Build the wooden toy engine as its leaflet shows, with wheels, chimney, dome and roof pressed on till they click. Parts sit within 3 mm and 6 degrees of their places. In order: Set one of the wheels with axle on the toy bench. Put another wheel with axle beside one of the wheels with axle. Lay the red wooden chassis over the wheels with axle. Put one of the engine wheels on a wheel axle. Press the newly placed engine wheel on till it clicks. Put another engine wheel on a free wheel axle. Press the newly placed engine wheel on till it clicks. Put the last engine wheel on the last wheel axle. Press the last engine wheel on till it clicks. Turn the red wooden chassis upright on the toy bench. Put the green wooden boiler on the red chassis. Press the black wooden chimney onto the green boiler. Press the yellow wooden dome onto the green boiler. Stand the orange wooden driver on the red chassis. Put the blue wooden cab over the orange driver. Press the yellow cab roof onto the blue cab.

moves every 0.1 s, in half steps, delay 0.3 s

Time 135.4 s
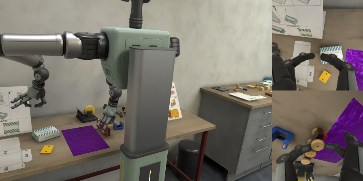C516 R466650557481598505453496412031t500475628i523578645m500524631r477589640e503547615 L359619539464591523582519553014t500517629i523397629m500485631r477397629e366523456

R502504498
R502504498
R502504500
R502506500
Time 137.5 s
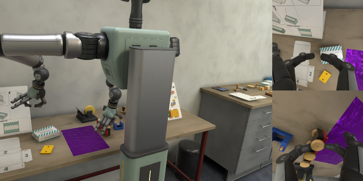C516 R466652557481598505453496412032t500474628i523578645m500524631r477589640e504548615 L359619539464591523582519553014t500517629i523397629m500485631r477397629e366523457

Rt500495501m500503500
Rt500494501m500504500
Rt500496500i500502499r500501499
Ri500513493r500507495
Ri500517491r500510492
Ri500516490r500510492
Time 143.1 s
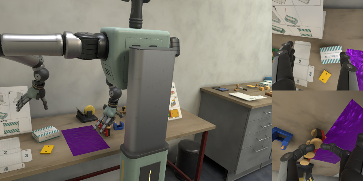C516 R466650556481598505453496412013t500484629i523603629m500515631r477603629e503548615 L359619539464591523582519553126t500575645i523426647m500426647r477426647e366523457

R514454546t500501498
R526450565t500503497
R545452577
R562458581e604444550
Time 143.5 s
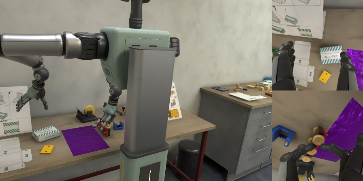C516 R466646559481598505453496412016t500481632i523603629m500514630r477603629e505545617 L359619539464591523582519553126t500576645i523426647m500426647r477426647e366523457

R578466580
R587474575
R594478570
R596482564
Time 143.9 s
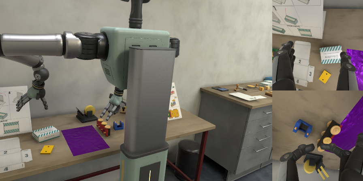C516 R475636575481598505453496412013t500483629i523603629m500514631r477603629e523533628 L359619539464591523582519553126t500576645i523426647m500426647r477426647e366523457

R602486562e662472486
R605488559e664474468
R605490555e664484448
R609492551e664492426
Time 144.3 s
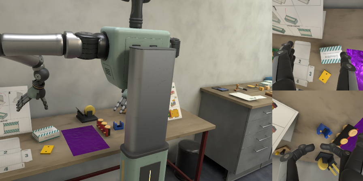C516 R495631591481598505453496412013t500483629i523603629m500514631r477603629e556526632 L359619539464591523582519553126t500576645i523426647m500426647r477426647e366523456

R608494543e650508406
R609498537e639522391 Le497496506
R612498529
R616500522500500498500
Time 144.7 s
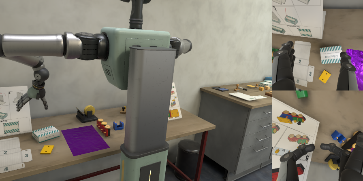C516 R517629603480598506453495412013t500483629i523603629m500514631r477603629e593522621 L360619539464591523582519554126t500576645i523426647m500426647r477426647e366524456

R604504506
R589502493
R566502484
R542502484
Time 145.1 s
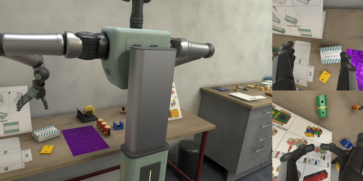C516 R542628610481598505453496412013t500483629i523603629m500514631r477603629e621525595 L360619539464591523582519553126t500576645i523426647m500426647r477426647e366523457

R521502488
hold
hold
hold
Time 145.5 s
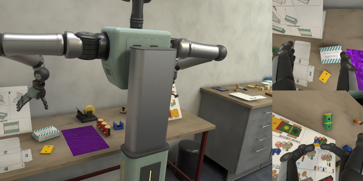C516 R557629608481598506453496412013t500483629i523603629m500514631r477603629e631526577 L360619539464591523582519553126t500576645i523426647m500426647r477426647e365523457

hold
hold
hold
hold
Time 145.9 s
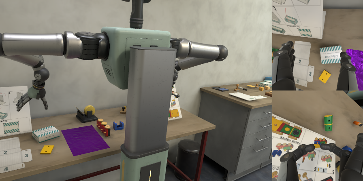C516 R557629608481598506453496412013t500483629i523603629m500514631r477603629e631526575 L360619539464591523582519553126t500576645i523426647m500426647r477426647e365523457

hold
B496499500
B485495500
B471489500
B458484500
R513498489 B452482500
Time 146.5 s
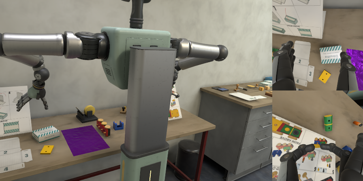C516 R557629608481598506453496412013t500483629i523603629m500514631r477603629e632526575 L360619539464591523582519553126t500576645i523426647m500426647r477426647e366523456

B451482500
B458484500
B470489499
B485494499
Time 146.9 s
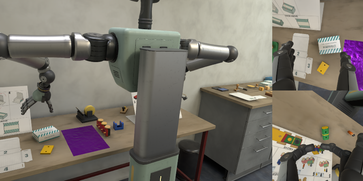C516 R571629596481598506453496412013t500483629i523603629m500514631r477603629e646526563 L374619527464591523582519553126t500576645i523426647m500426647r477426647e380523444

hold
hold
hold
hold
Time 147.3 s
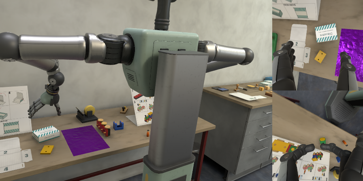C516 R584629585481598506453496412013t500483629i523603629m500514631r477603629e657526554 L386618517464590523582519553126t500576645i523426647m500426647r477426647e391523436

hold
hold
hold
hold
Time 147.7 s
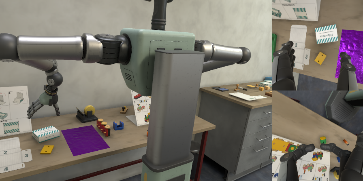C516 R582629587481598506453496412013t500483629i523603629m500514631r477603629e656526554 L384619519464591523582519553126t500576645i523426647m500426647r477426647e390523436

hold
L502498500
L510492503t500496500i500504500m500504500r500504500
L521488512500500500500t500492500i500508500m500507500r500508500
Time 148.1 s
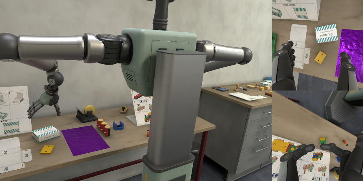C516 R583629586481598506453496412013t500483629i523603629m500514631r477603629e657526554 L385619518464591523582519553126t500576645i523426647m500426647r477426647e391523436

L541486530498500496500t500490500i500510500m500510500r500510500
L562486548495500491500t500490499i500510499m500510499r500510499
L578492564491500489500t500491499i500510499m500510499r500510499
L591498573487498485500t500493500i500510500m500510500r500510500e486472663
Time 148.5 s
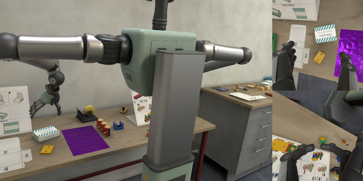C516 R583629586481598506453496412013t500483629i523603629m500514631r477603629e657526554 L387618520464591523582519553123t500572646i523430647m500430647r477430647e390522439

L597506576486498482500t500494500i500510500m500510500r500510500e502476659
Re500504498 L597512574488500483500t500494499i500511500m500511500r500511500e517486648
L595518572488500481500t500493499i500511500m500511500r500511500
L593520572486498481500t500492499i500511500m500511500r500511500
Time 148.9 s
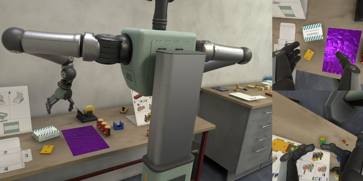C516 R583629587481598506453496412013t500483629i523603629m500514631r477603629e656525555 L403616533472595517584515553099t500561645i523443646m500443646r477443646e385517466

L593524574486498481500t500491500i500512500m500512500r500512500
L591532573488500481500t500491500i500512500m500512500r500512500
L587538571488500481500t500490500i500511500m500511500r500510500
L584542565490498483500t500490500i500505500m500505500r500505500
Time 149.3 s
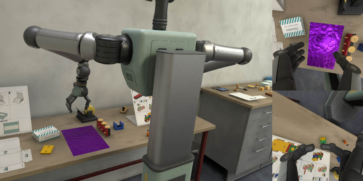C516 R583629587481598506453496412013t500483629i523603629m500514631r477603629e657526554 L424620549485599506585509552079t500553645i523456646m500456647r477457647e391517497

L571546553491498485500t500490500i500504500m500504500r500504500e553534570
L554546542493500489500t500490500i500502500m500502500r500502500
L535538528t500497500i500502500m500502500r500502500
L522532516500500498500t500488498i500507499m500507499r500508499
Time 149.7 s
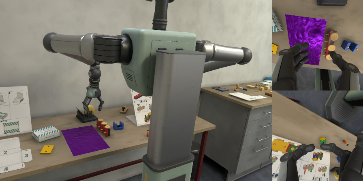C516 R583629587481598506453496412013t500483629i523603629m500514631r477603629e657526554 L444629565499600496585503553057t500543645i523469647m500469647r477468647e402524518

L511522507t500498500i500501500m500501500r500501500
L502512500t500499500i500499500m500499500
L500504498t500499500r500497500
Lt500499500m500498500r500498500
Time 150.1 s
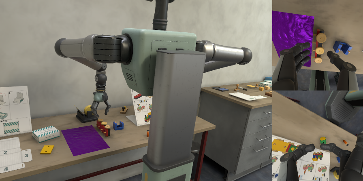C516 R583629587481598506453496412013t500483629i523603629m500514631r477603629e657526554 L454638573504600492585501553045t500535645i523472646m500472647r477472647e411530528

hold
hold
hold
hold
hold
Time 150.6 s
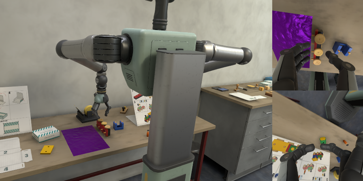C516 R583629587481598506453496412013t500483629i523603629m500514631r477603629e657526554 L454640573504600493585501553043t500532645i523471646m500471646r477471646e412531528

L496500496
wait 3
L498502496
L498510496500500498500t500496500i500502500m500502500r500502500
L498522496500502498500t500499500i500501500m500501500r500501500
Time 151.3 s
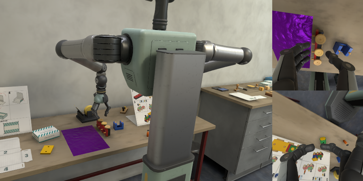C516 R583629587481598506453496412013t500483629i523603629m500514631r477603629e657526554 L454640573504600493585501553043t500532645i523471646m500471646r477471646e411531528

L498532496t500498500i500501500m500501500r500501500
L498538496t500500501i500499500
L500540498
L500538496
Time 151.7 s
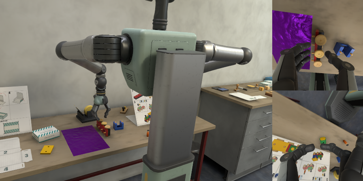C516 R583629587481598506453496412013t500483629i523603629m500514631r477603629e657526554 L454643573505600492585500552041t500530645i523472646m500472646r477472646e411533528

L498528496
L498516498
L500508498
hold
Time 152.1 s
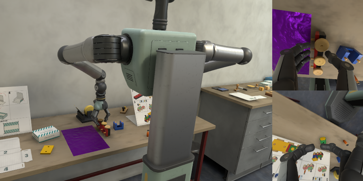C516 R583629587481598506453496412013t500483629i523603629m500514631r477603629e657526554 L454652572505600492585500552041t500530645i523471646m500472646r477472646e413538528

hold
Lt500497499i500501500m500501500r500501500
L498498498t500494499i500505500m500505500r500505500
Lt500490499i500508500m500508500r500508500
Lt500489500i500510500m500511500r500511500
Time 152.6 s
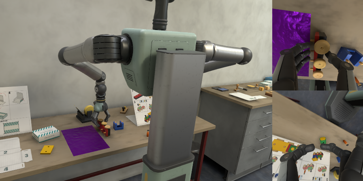C516 R583629587481598506453496412013t500483629i523603629m500514631r477603629e657526554 L454654573505600492585500552040t500530645i523471646m500472646r477472646e414540529

Lt500490500i500511500m500511500r500511500
Lt500498499i500500499m500500499r500500499
Lt500489495i500502498m500502498r500502498
Lt500480490i500506496m500506496r500506496
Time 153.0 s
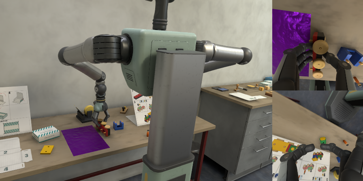C516 R583629587481598506453496412013t500483629i523603629m500514631r477603629e657526554 L454654573505600493585500552024t500522645i523479647m500480647r477480647e414540529

Lt500480491i500509497m500509497r500509497
Lt500480492i500512497m500512497r500512497
Lm500513496
Lr500512496
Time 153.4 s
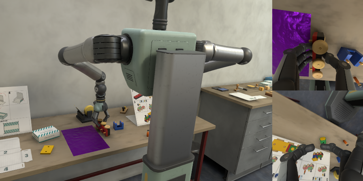C516 R583629587481598506453496412013t500483629i523603629m500514631r477603629e657526554 L454654573505600492585500552022t500519644i523479646m500480646r477480646e414540529

Lm500512496
hold
Rt500496505i500497502m500505504r500497502
Rt500481514i500489508m500521514r500489508
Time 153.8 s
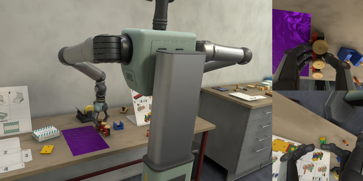C516 R583629587481598506453496412013t500483629i523603629m500514631r477603629e657526554 L454654573505600492585500552021t500519644i523480646m500480646r477481646e414540529

Rt500461518i500480514m500542517r500481513
Rt500449511i500477514m500549510r500477513
Rt500459503i500481510m500534502r500482510
Rt500475498i500489505r500489505
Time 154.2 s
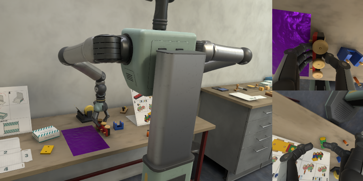C516 R583629587481598506453496412035t500474639i523596634m500527641r477596635e657526554 L454654573505600493585500552021t500520644i523480646m500480646r477481646e414540529

Rt500488497m500510498
hold
Rt500499499i500498500m500500499r500498500
Rt500503499i500495500m500494500r500495500 L500494498
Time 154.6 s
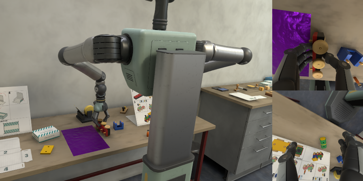C516 R583629587481598506453496412123t500428646i523575646m500568647r477575646e657526554 L454654573505600493585500552021t500520644i523480646m500480646r477481646e414540529

Rt500506499i500492500m500490500r500492500 L500486498
R494494503t500509500i500490500m500490500r500491500 L498474496500498498500
R487488511t500510500i500490500m500490500r500490500 L497464494500492496500
R466480521502494500500t500509500i500490500m500490500r500490500 L493458489501478494500
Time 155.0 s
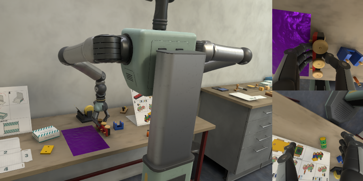C516 R583629587481598506453496412122t500428645i523570647m500568647r477570647e657526554 L454653573505600493585500552021t500520644i523480646m500480646r477481646e414540529

R443474527502486502500t500507500i500490500m500489500r500489500 L491460485499464490500
R419472528504472502500t500506500i500490500m500495500r500490500 L488472483496450483500
R401474524506460505500t500507500i500495500m500496500r500495500 L486480481494440479500
R388478515508450505500t500508500i500496500r500496500 L486486479492436479500
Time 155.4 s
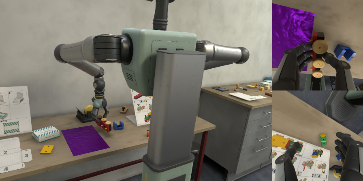C516 R578626590480598506456496410098t500439645i523558647m500555647r477558647e655526559 L453645571509599494578497562021t500520644i523480646m500480646r477481646e410537525

R385484505509442507500t500502500i500497500m500496500r500497500 L488488477490434479500
R382490496509440509500t500497499i500499500m500499500r500499500e414488594 L488490475486434477500
R384492493511442509500t500500499i500499500r500499500 L488490477484438476500
R383494488513440509500t500504500 L488492477482438476500
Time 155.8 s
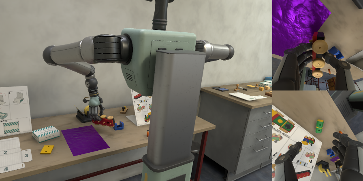C516 R555622595476597503488500401086t500446646i523550647m500550647r477550647e643524579 L451642568525597497542492591021t500520644i523480646m500480646r477481646e401538514

R381498484515440512500t500514500i500494500m500494500r500494500 L486494475478438474500
R383498480515442512500t500502500i500499500m500500499r500500499e400500556 L486494475475440473500
R386498479515442512500t500501500i500501500m500501500r500501500e395502546 L486494477473442473500
R386502475517442514500t500497500e398504538 L488496477471442473500
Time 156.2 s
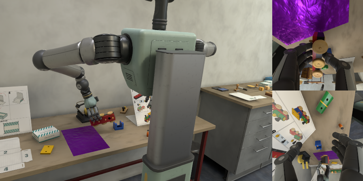C516 R529621593469595498533509406084t500447645i523549647m500549647r477549647e622523598 L449640563543590501493502600021t500520644i523480646m500480646r477481646e395543500

R386504471517442514500t500499500 L488498475469444473500
R386502471519442514500 L488496475467446471500
R389502467521444514500 L488496477463448470500
R391504463521446516500e399512506 L490498477461452470500
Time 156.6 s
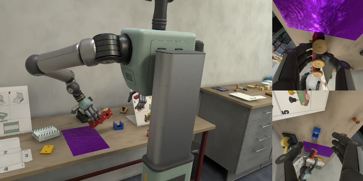C516 R503621588463593494569524431081t500450645i523548647m500549647r477549647e599523608 L446639558559581506454528584021t500520644i523480646m500480646r477481646e392547488

R392506459521444516500e396510500 L490498477459452470500
R396508452521448514500e398514494 L488498475457454470500
R403508442519456514500e405514489 L490498475457458470500
R422508440515468512500e415514484 L490500475461466472500
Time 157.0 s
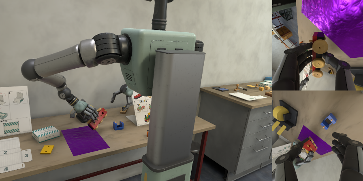C516 R478622581456589491587540471082t500450645i523548647m500549647r477549647e576526612 L444639553573568510437561549021t500520644i523480646m500480646r477481646e392551480

R439506442509478509500e431514483 L491498473466472477500
R464504454506488505500 L494498479478480484500
R485502468 L498498484487490491500
R498500484 L501496490494496495500
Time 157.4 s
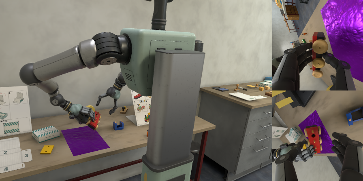C516 R457624568452587488587549504082t500450645i523548647m500549647r477549647e554528609 L441639548583554514444583507021t500520644i523480646m500480646r477481646e392555475

hold
L502498500
hold
hold
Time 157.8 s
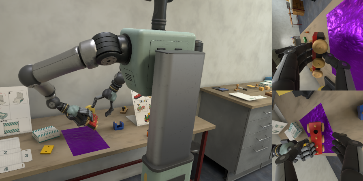C516 R454625562451586487586550507082t500450645i523548647m500549647r477549647e547530607 L440638545585550515450586495021t500520644i523480646m500480646r477481646e393556473

hold
hold
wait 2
L506498501
R506498501 L508496501
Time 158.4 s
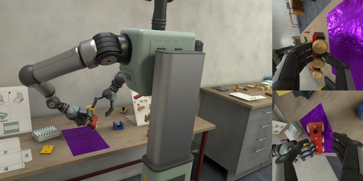C516 R454625562451586487586550507082t500450645i523548647m500549647r477549647e547530607 L440639545585550515450586495021t500520644i523480646m500480646r477481646e393556473

hold
hold
L502498498
Rt500501500m500499500r500499500
R500502498500500502500i500499500
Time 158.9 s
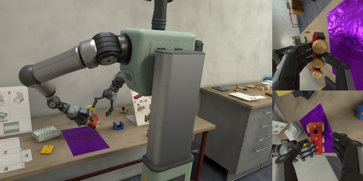C516 R454625563451586487586550507082t500450645i523548647m500549647r477549647e547530607 L440638546585550515450586495021t500520644i523480646m500480646r477481646e393556473

R496506498498500502500
R492516499498500504500
R484524498495498506500
R480534496495498506500
R476540496497498506500
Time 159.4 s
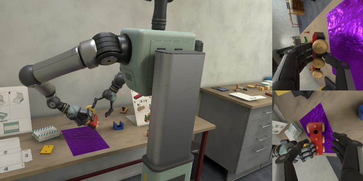C516 R453626563450586487586551507080t500450645i523548647m500548647r477548647e547531607 L440638545585550515450586495021t500520644i523480646m500480646r477481646e393556473

R477536494
R483528492
R490520495
R496510498
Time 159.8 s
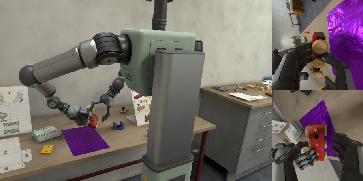C516 R448634562448584484584554507080t500450645i523548647m500548647r477548647e545538605 L440638546585550515450586495021t500520644i523480646m500480646r477481646e393556473

R500504498
hold
hold
Rt500501500i500498500m500498500r500498500
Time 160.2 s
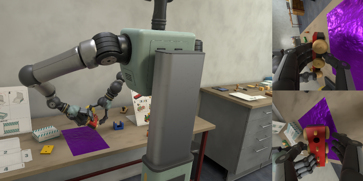C516 R445638561448584484584554507080t500450645i523548647m500548647r477548647e542541603 L440638545585550515450586495021t500520644i523480646m500480646r477481646e393556473

Rt500505500i500494500m500495500r500494500
Rt500508500i500491500m500491500r500491500
Rt500511500i500489500m500489500r500489500
Ri500489500m500489500r500489500
Rt500508500i500489500m500489500r500489500
Rt500508500m500488500r500497500
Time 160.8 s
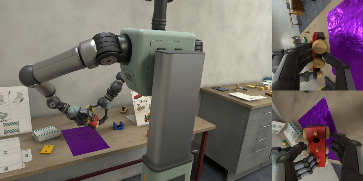C516 R445638561448584484584554507072t500454645i523543647m500544647r477543647e542542603 L440638545585550515450586495021t500520644i523480646m500480646r477481646e393556473

Rt500510500i500502500m500488500r500502500
Rm500495500 Lt500481492i500512496
Rt500499500m500496500
Rt500506498i500491499m500497499r500493499
